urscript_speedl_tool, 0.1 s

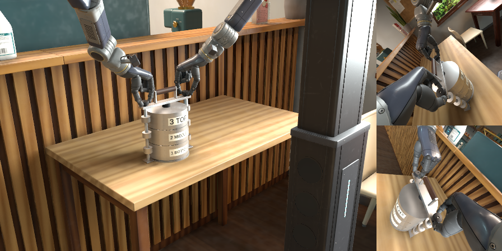R -20 362 1354, -12 99 1, -98 -12 16, 12, tips 14 28 124, 15 65 126, 7 45 62, -10 43 56, -22 42 51. L -150 362 1242, 8 99 9, -66 12 -74, 11, tips 16 -28 124, 16 -64 125, 7 -45 63, -10 -42 56, -22 -41 51. Base. Camera 579, -1 34 94, 100 2 0

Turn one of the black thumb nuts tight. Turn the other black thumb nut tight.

speedl(in_tool([0.000, 0.000, 0.000, 0.01, -0.22, 1.82]), a=5) # right
rq_move(255) # right
set_thumb([0.000, 0.000, 0.000]) # right
set_index([0.000, 0.000, 0.000]) # right
set_middle([0.000, 0.000, 0.000]) # right
set_ring([0.000, 0.000, 0.000]) # right
set_little([0.000, 0.000, 0.000]) # right
speedl(in_tool([0.000, 0.000, 0.000, -0.01, 0.22, 1.82]), a=5) # left
rq_move(255) # left
set_thumb([0.000, 0.000, 0.000]) # left
set_index([0.000, 0.000, 0.000]) # left
set_middle([0.000, 0.000, 0.000]) # left
set_ring([0.000, 0.000, 0.000]) # left
set_little([0.000, 0.000, 0.000]) # left
set_base([0.000, 0.000, 0.00])
